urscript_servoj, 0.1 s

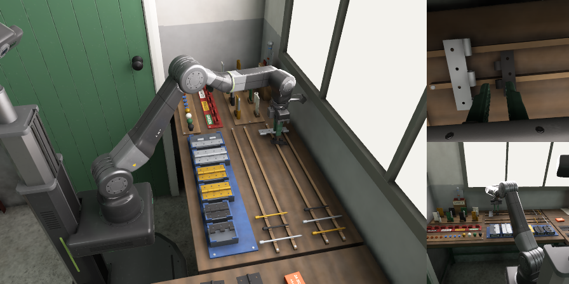R joints -20 53 45 -1 81 20, 713 158 54, 2 -2 -100, 0 -100 2, 21. Torso joints 359. Base. Camera 279 -835 881, 13 76 -64, 98 -18 -2
servoj([-0.3421, 0.9269, 0.7928, -0.0218, 1.4059, 0.3488])
rq_move(207)
set_torso([0.359])
set_base([0.000, 0.000, 0.0000])

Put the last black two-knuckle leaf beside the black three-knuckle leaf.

servoj([-0.3352, 0.9402, 0.8167, -0.0065, 1.3688, 0.3397])
